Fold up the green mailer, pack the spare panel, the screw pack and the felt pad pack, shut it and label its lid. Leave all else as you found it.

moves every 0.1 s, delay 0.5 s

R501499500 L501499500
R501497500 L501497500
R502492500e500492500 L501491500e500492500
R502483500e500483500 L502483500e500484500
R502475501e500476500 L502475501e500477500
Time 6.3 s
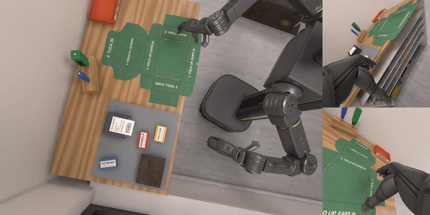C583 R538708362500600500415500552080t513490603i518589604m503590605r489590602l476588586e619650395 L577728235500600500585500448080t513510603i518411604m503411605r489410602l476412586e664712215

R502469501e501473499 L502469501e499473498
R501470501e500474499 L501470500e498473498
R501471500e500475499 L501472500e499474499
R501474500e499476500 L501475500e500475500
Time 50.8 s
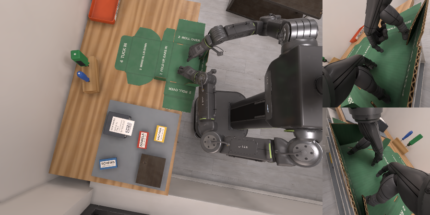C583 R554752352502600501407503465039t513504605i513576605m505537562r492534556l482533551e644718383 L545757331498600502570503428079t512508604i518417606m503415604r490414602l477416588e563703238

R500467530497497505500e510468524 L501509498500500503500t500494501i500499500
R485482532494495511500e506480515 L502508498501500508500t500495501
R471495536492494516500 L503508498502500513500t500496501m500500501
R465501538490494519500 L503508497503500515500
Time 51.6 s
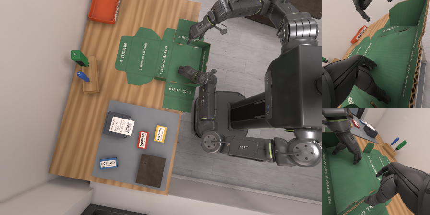C583 R550732371494600496409493459040t513503605i513576605m505537562r492534556l482533551e644702399 L545757331495600502569505428080t512509604i518416606m503415604r490414602l477416588e563704238

R462505538490494519500 Lm501500501
R462505537490494520500
R470512527492495516500
R483521514
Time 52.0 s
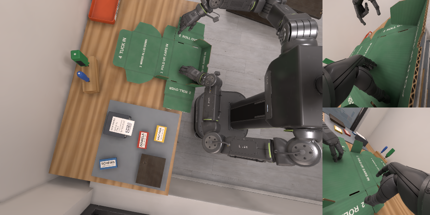C583 R538732383475595484416470455040t513503605i513576605m505537562r492534556l482533551e640705398 L546756331478598505567519429080t512509604i517416606m502415604r490414602l477416588e566708236

R493530503
R498534498
R498529491
R496521481
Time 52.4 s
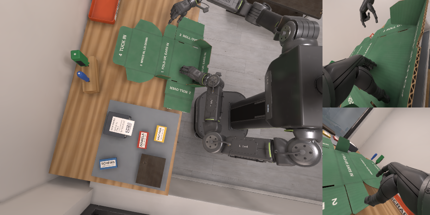C583 R525733397455584469429446455040t513503605i513576605m505537562r492534556l482533551e624711393 L546756331470595506566525429080t511508604i517415606m502415604r490414602l477416588e566708237

R496508479
R498495484 L498508498500501499500
R502484490501498499500 L498508498500501498500
R504477490502494497500 L498508498500500497500
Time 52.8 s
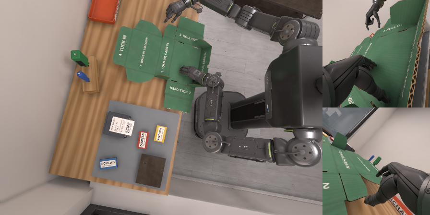C583 R518742402447576463437435456040t513503605i513576605m505537562r492534556l482533551e613713389 L546756331470595506566525429080t511508604i517416606m502415604r490414602l477416588e566708237

R503474486503491496500t506505501 L497508498500500496500
R501474480504490495500t507506501 L497509498500500494500
R497479474504490494500t507506501 L497509498499500492500
R492487469504490494500 L497509498498500489500
